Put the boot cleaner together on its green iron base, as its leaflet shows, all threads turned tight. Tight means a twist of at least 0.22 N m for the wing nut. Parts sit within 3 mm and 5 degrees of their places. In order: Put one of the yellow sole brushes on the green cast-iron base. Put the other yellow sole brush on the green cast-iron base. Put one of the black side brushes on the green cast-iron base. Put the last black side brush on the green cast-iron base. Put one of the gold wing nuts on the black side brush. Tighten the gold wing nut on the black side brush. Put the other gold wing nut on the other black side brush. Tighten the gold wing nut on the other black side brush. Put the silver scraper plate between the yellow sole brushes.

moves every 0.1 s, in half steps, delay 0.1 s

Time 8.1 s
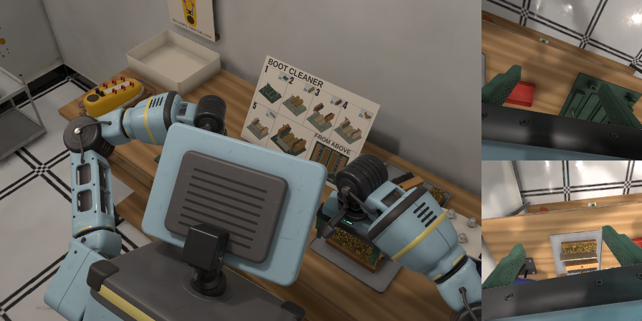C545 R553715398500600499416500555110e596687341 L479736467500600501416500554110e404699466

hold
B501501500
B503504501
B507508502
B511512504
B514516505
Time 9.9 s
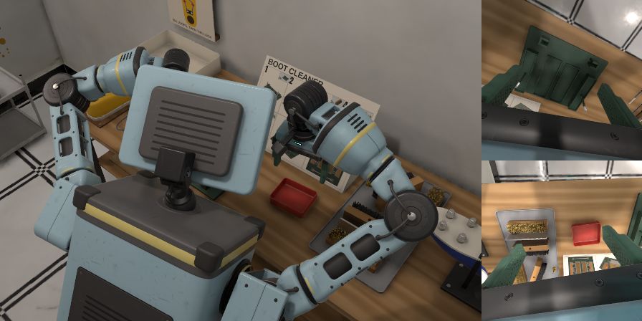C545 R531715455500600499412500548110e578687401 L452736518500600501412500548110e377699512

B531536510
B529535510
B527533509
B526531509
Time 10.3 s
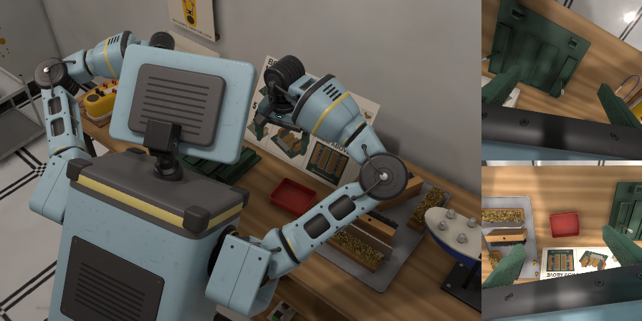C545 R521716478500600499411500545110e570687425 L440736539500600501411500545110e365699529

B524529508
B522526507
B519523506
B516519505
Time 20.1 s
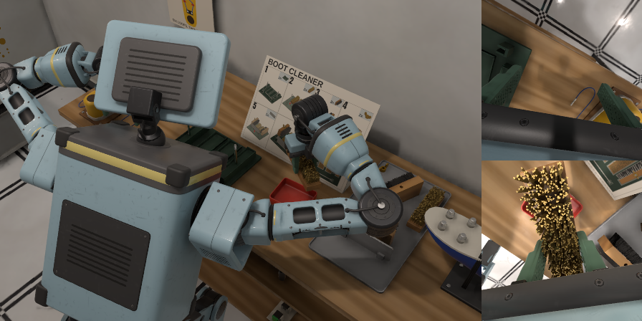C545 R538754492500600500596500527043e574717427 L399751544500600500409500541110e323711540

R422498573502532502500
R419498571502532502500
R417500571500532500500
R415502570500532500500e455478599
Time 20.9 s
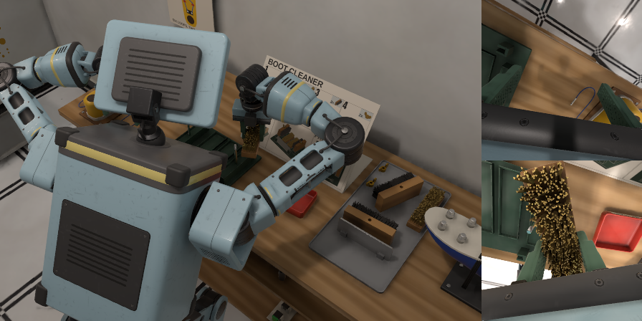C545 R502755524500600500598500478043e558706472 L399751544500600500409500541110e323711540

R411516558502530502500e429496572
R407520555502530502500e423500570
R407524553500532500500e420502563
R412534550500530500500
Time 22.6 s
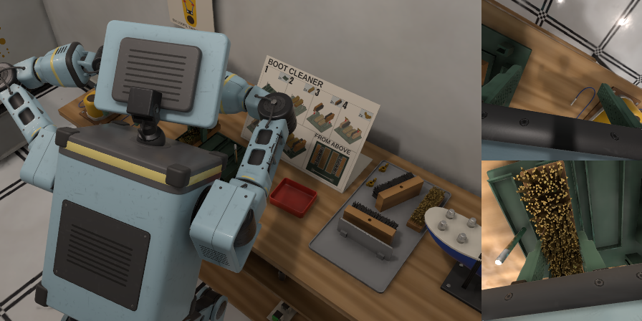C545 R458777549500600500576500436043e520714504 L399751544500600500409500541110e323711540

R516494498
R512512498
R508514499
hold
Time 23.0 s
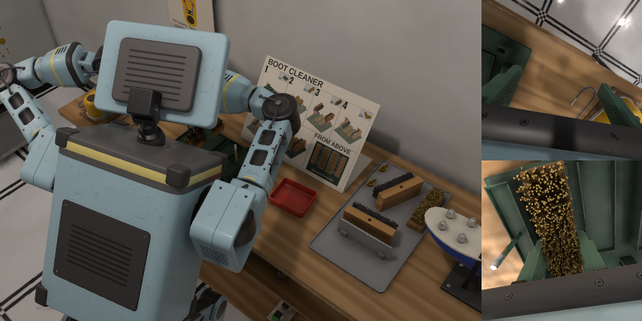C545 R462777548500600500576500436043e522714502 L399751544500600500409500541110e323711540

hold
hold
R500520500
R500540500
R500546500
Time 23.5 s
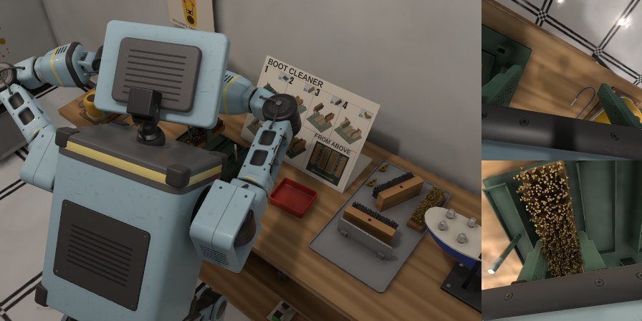C545 R462779548500600500576500436043e523715502 L399751544500600500409500541110e323711540

R500538500
R500530500
R498522500
R500512500
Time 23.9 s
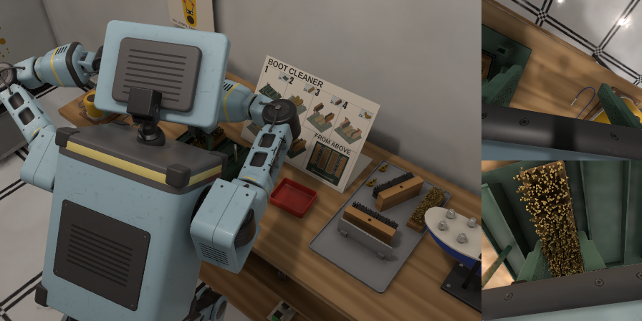C545 R462788548500600500577500436043e523720503 L399751544500600500409500541110e323711540

hold
hold
R500502500500500500514
hold
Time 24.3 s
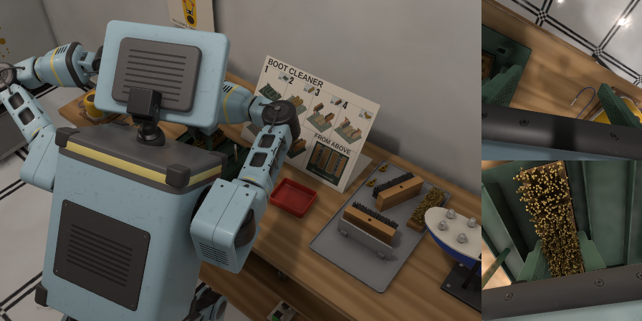C545 R462790548500600500577500436043e523721503 L399751544500600500409500541110e323711540

hold
hold
R500486500
R500460500
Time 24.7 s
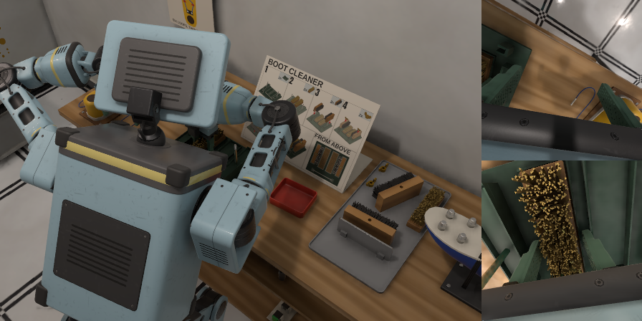C545 R462790548500600500577500436057e523721503 L399751544500600500409500541110e323711540

R508440489
R523430467e532450476
R540436445e552452465
R555452431
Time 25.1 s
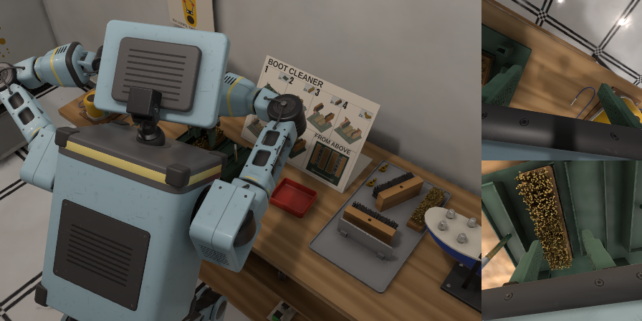C545 R465776544500600501576500436057e526714501 L399751545500600500409500541110e323711540

R564470423
R570480421
R574486424498498498500
R577492429
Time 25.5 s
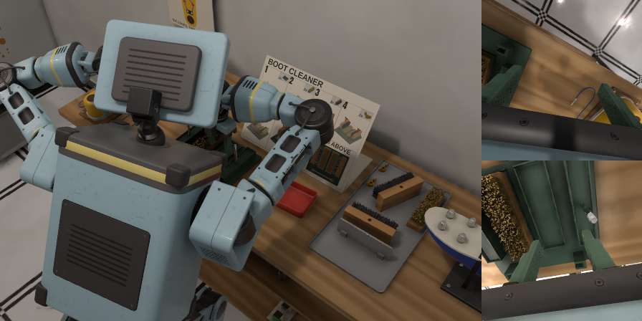C545 R479770527500600501577501436057e543708489 L399751544500600500409500541110e323711540

R581494431e573496418
R585496432
R588498438
R591500443
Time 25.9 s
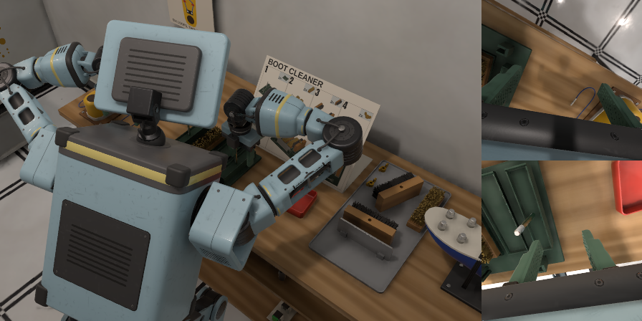C545 R497768512500600500577500436057e559708471 L399751544500600500409500541110e323711540

R593502447
R594502449e545520389
R598502454500498500500e533518388
R599502460
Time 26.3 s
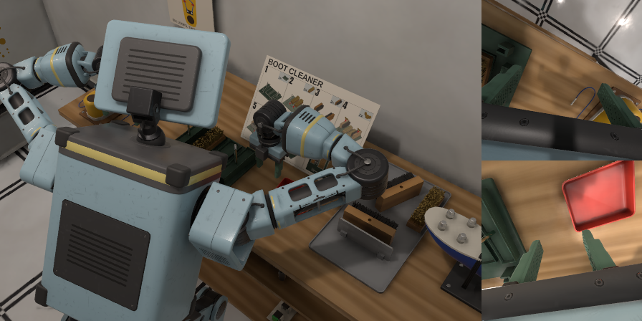C545 R518768500500600500577501436057e571713448 L399751544500600500409500541110e323711540

R600504464500500498500
R600504468
R601504474
R604504477
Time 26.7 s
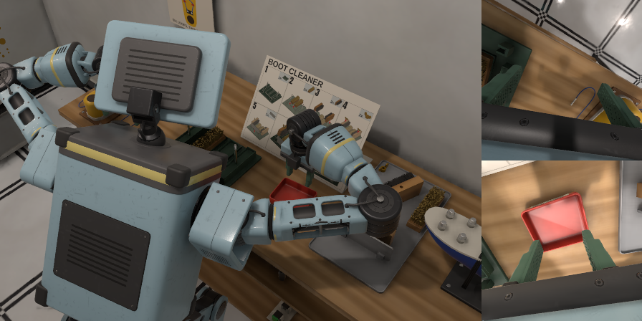C545 R540769492500600501578501437057e574719425 L399751544500600500409500541110e323711540

R604506479
R604506483
R605506487
R606504491500498498500
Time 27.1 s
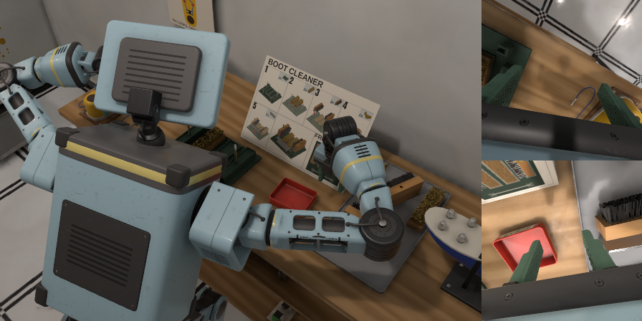C545 R563771487499600500578501437057e574724413 L399751544500600500409500541110e323711540

R606504493e495500491
R604506495e498496502
R605506499e502496514
R605506501e504496525
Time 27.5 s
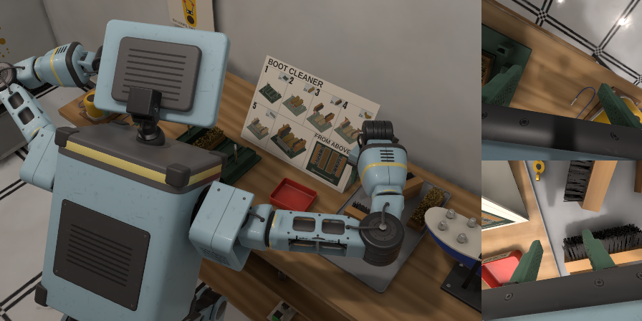C545 R587772485499600500578501438057e573725410 L399751544500600500409500541110e323711540

R607504504e504492531
R606504506
R604504509
R600506511500498498500
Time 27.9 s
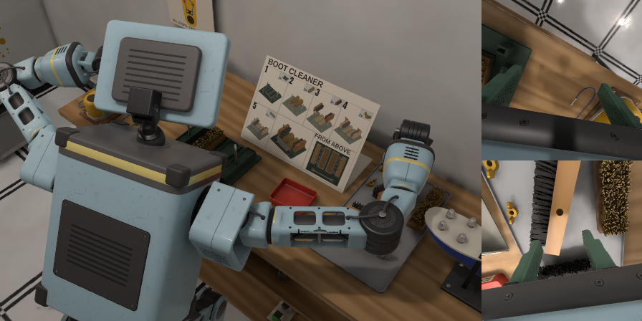C545 R610773485499600500578501438057e574723417 L399751544500600500409500541110e323711540

R596506510
R585504511
R565504512
R539502510
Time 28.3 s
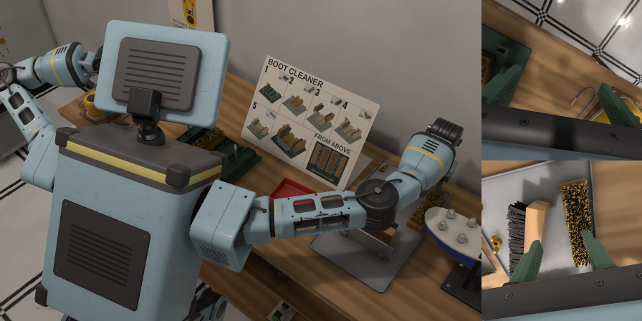C545 R630774486499600500579501438057e575722432 L399751544500600500409500541110e323711540

R519500507
hold
hold
hold
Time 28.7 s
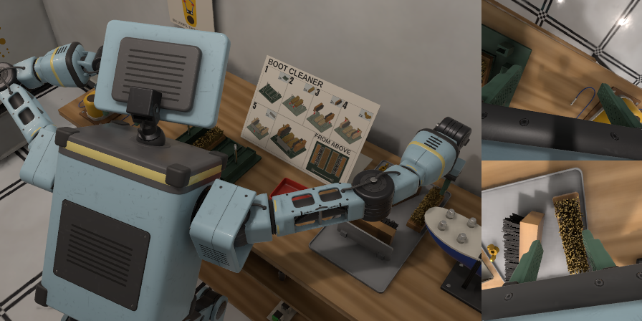C545 R634774487500600500579500438057e574722440 L399751544500600500409500541110e323711540

hold
R498508488500502500500
R496522473
R495540463500504500500
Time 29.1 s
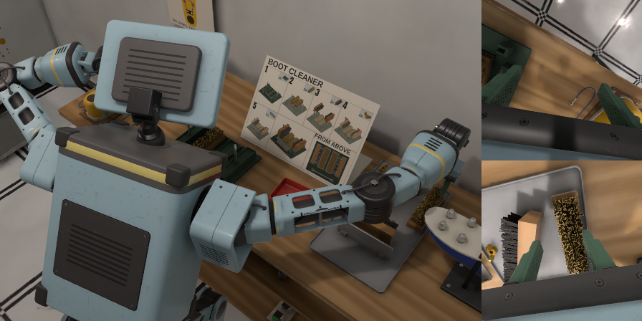C545 R634776485500600500578500438057e574723438 L399751545500600500409500541110e323711540

R495554465500506500500
R495556477
R497550492
R498536500
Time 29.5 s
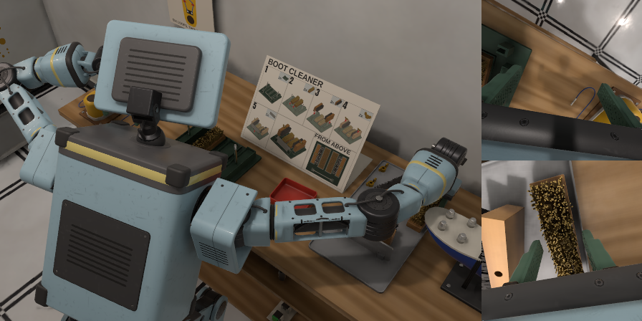C545 R633787479500600500576500436057e575727429 L399751544500600500409500541110e323711540

R498522500
R498510498
R500504498
hold
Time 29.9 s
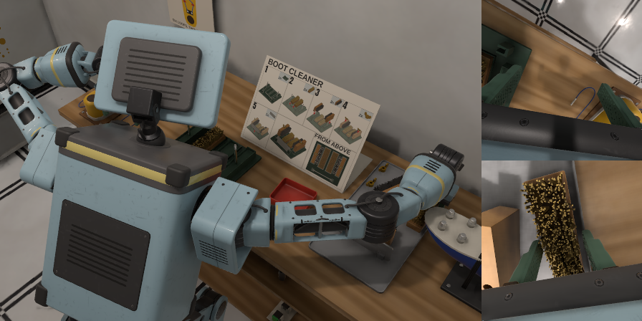C545 R632791479500600500576500436057e575729428 L399751544500600500409500541110e323711540

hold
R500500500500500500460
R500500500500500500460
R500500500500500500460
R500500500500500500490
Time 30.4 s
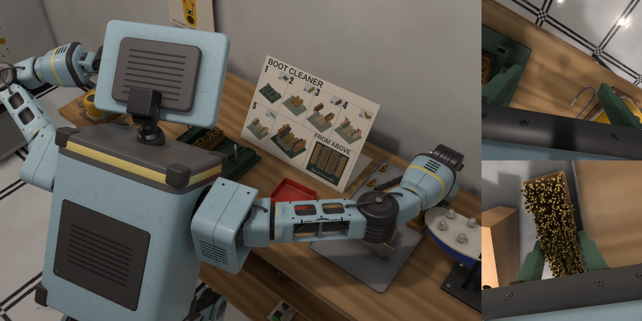C545 R632792479500600500576500436044e575729428 L399751544500600500409500541110e323711540

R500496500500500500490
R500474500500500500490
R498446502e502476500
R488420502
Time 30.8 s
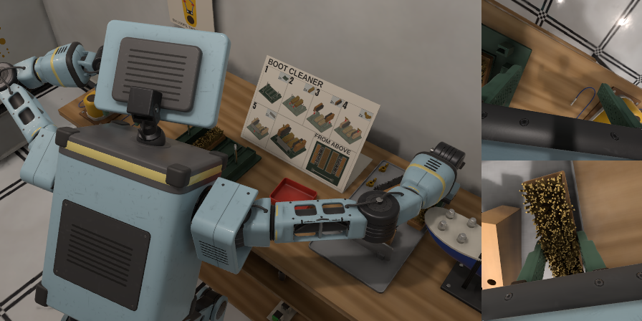C545 R632788479500600500576500436044e575728428 L399751544500600500409500541110e323711540

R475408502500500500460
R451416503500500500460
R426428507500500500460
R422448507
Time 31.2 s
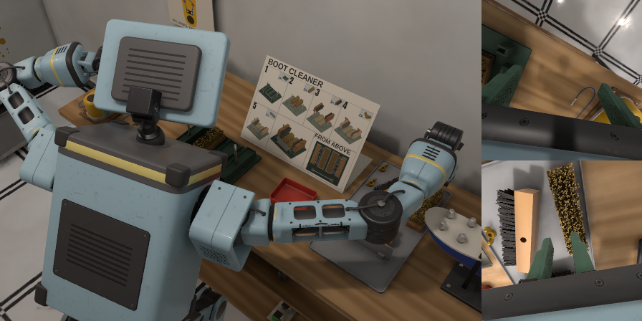C545 R624769480501600501576500436018e575722423 L399751544500600500409500541110e323711540

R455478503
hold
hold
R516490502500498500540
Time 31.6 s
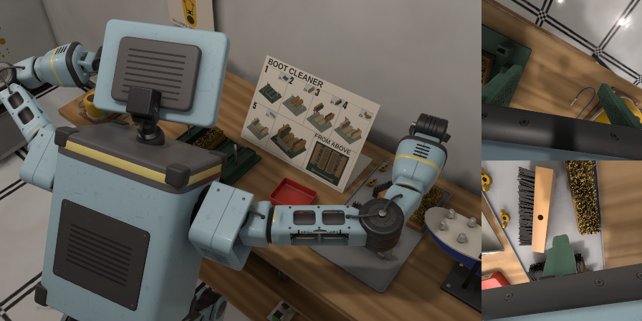C545 R616765481501600500576500435000e574722417 L399751544500600500409500541110e323711540

R534480505500498500540
R551486510500498500540
R567498514500496500540
R569512514500496500530
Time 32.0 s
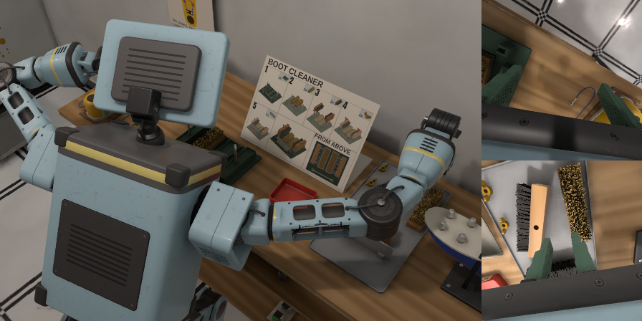C545 R625762482500600501577500437035e575720423 L399751544500600500409500541110e323711540

R555538510
R539558508498498500500
R522558503
R506542503
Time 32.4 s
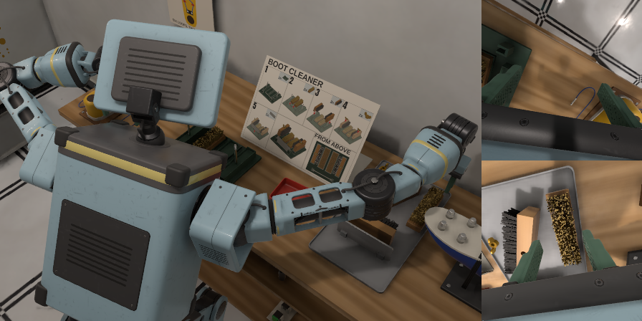C545 R636770484499600500579500438058e574721439 L399751544500600500409500541110e323711540

R500520500
hold
hold
R497514493
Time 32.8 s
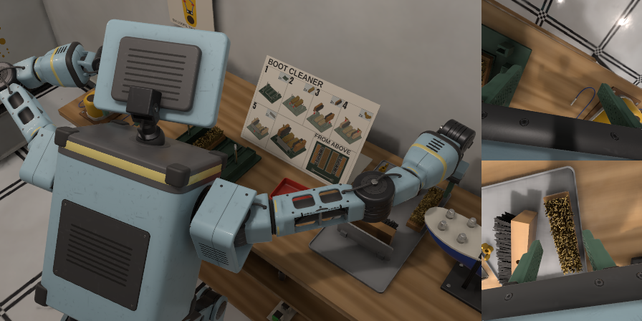C545 R636774484500600500579500438058e574723439 L399751544500600500409500541110e323711540

R494530489
R490546482502502500500
R487556482
R488554484
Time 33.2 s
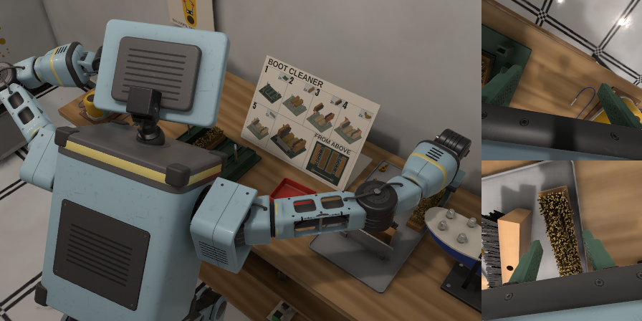C545 R634782481500600500578500438058e575726434 L399751544500600500409500541110e323711540

R491542491
R495530493
R497522495
hold
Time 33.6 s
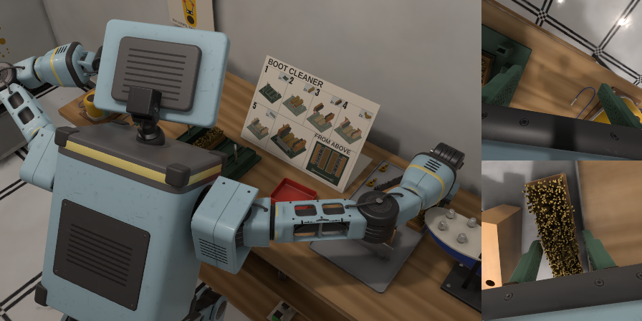C545 R632791479500600500578500438058e575729429 L399751544500600500409500541110e323711540

hold
R500500500
hold
R500500500500500500460
R500500500500500500460
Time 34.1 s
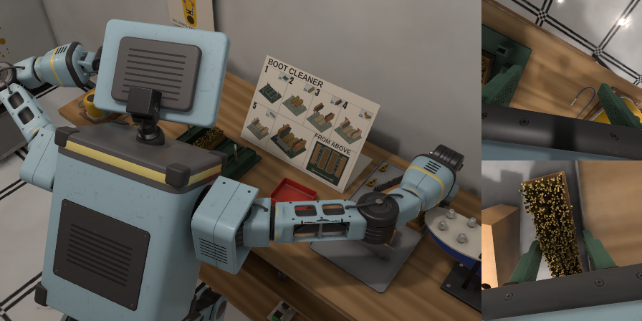C545 R632792479500600501578500438058e575729428 L399751544500600500409500541110e323711540

R500500500500500500460
R500500500500500500460
R500496500500500500490
R500474500500500500490
R500448500500500500490
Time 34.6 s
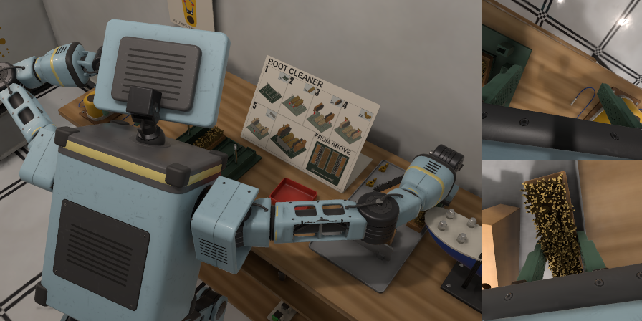C545 R632791479500600500578500438043e575729428 L399751544500600500409500541110e323711540

R490422501
R475406502e499466478
R451412505
R426428507
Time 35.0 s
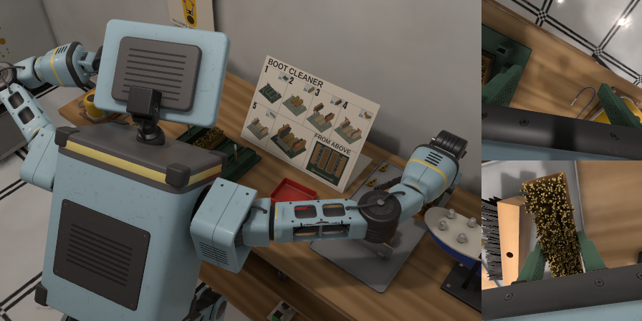C545 R630776480500600501578500438043e575724425 L399751544500600500409500541110e323711540

R410444509
R402458508
R396468507
R396474507500502502500
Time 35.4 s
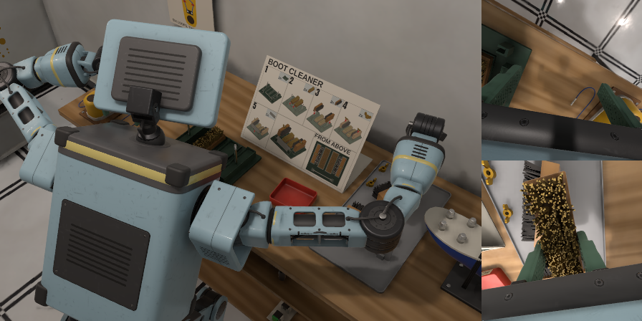C545 R611763481501600501578500438043e574722415 L399751544500600500409500541110e323711540

R394480509
R394486509
R391488510
R392490508
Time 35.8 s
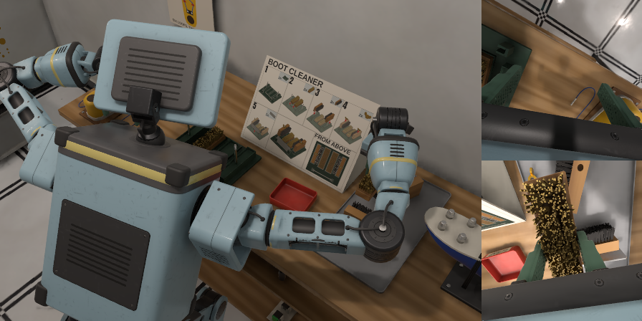C545 R588758483501600501578500437043e573723410 L399751544500600500409500541110e323711540

R391494510e499488510
R389496514e501484518
R390496516
R392498518
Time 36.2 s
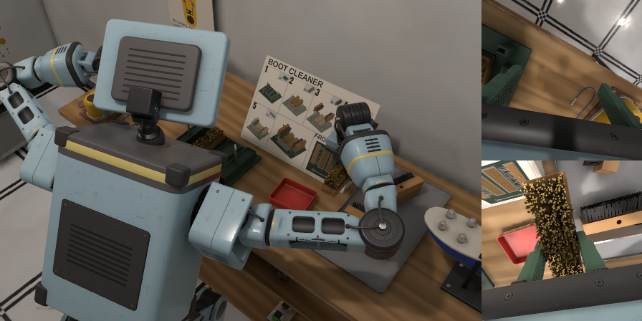C545 R564756486501600501578500437043e573721412 L399751544500600500409500541110e323711540

R392500522
R393502525
R393502529500502502500e497468574
R394500533
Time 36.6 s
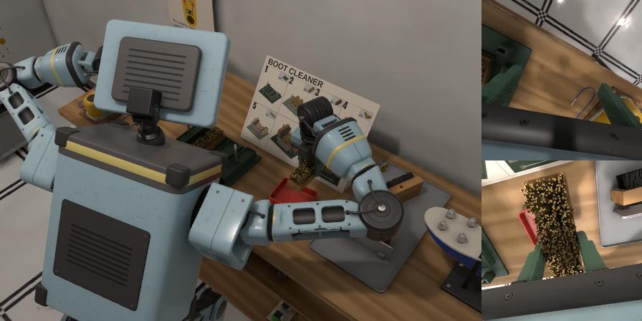C545 R541756490501600501578500437043e574717423 L399751544500600500409500541110e323711540

R397500539
R399502544
R402500548e468466605
R405500555500500502500
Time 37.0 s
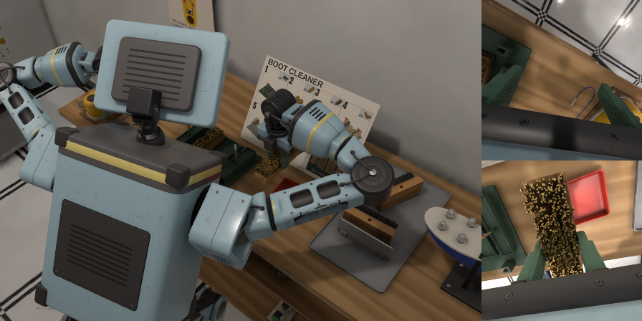C545 R519756499501600501577500436043e571710444 L399751544500600500409500541110e323711540

R408500561
R413500566500500502500
R417498571
R422502575e433486587
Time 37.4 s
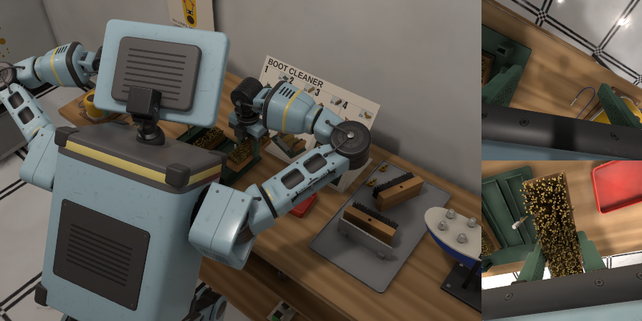C545 R499756512501600500577500436043e560705467 L399751544500600500409500541110e323711540

R428510580e432492579
R435524581
R447548571
R459568561500502502500
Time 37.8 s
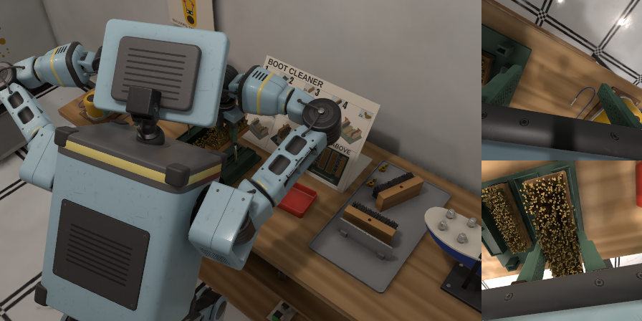C545 R483759529501600500577499436043e545704485 L399751544500600500409500541110e323711540

R475576543
R489574523502500500500
R497552508
R500526502
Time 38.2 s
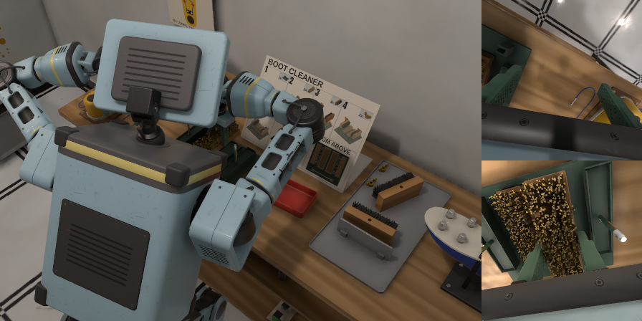C545 R476774539500600500576500435043e538712494 L399751545500600500409500541110e323711540

R500508500
hold
R502500500
hold
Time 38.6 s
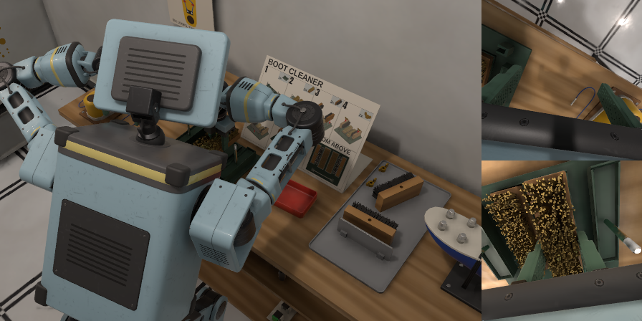C545 R476778539500600501576500436043e538714494 L399751544500600500409500541110e323711540

hold
R500500500
R500508500
R498520500
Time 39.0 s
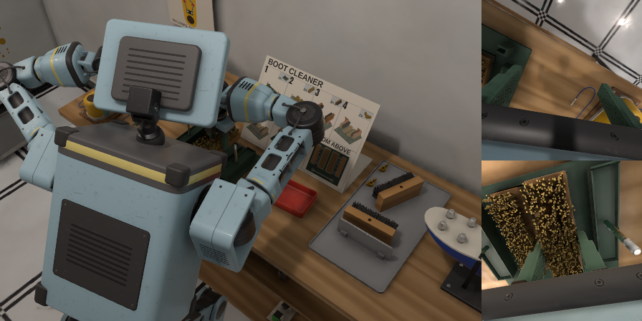C545 R476778539500600501576500436043e538714494 L399751544500600500409500541110e323711540

R498532498
R498540498
R498536500500500502500
R500526500
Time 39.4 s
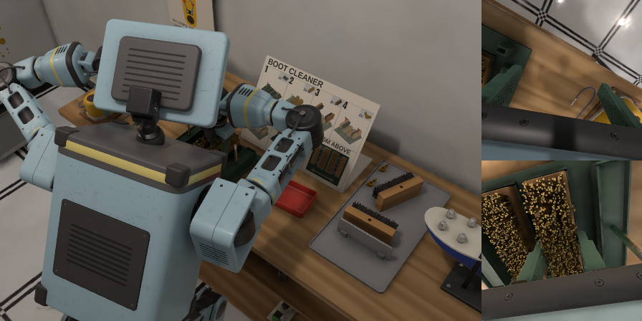C545 R476786539500600500576500436043e538718495 L399751544500600500409500541110e323711540

R500520500
R500516500e498500502
R500510500
R500506500
